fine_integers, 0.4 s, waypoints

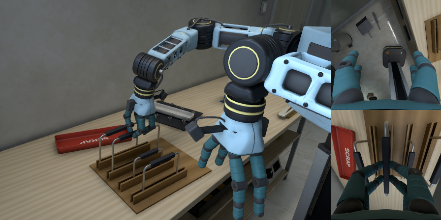R 536 -257 152, 7 -16 -99, -39 90 -17, 7, tips 19 -11 130, 19 12 131, -19 13 131, -19 -11 130. L 472 159 274, 0 0 -100, 0 -100 0, 112, tips 19 66 131, 19 -66 131, -19 -66 131, -19 66 131. Base. Camera 716 485 585, -31 -85 -42, -95 30 8
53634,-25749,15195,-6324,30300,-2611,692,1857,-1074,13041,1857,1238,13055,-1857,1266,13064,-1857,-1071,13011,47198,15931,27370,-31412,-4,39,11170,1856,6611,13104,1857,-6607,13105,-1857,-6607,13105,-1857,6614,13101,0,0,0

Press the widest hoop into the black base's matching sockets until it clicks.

53445,-25989,18526,-6279,30285,-2677,0,1857,1899,11086,1857,-2987,9777,-1857,-2949,9796,-1857,2809,9884,47176,15867,27373,-31412,-5,24,11170,1856,6610,13104,1857,-6607,13104,-1857,-6607,13104,-1857,6614,13101,1,6,-2
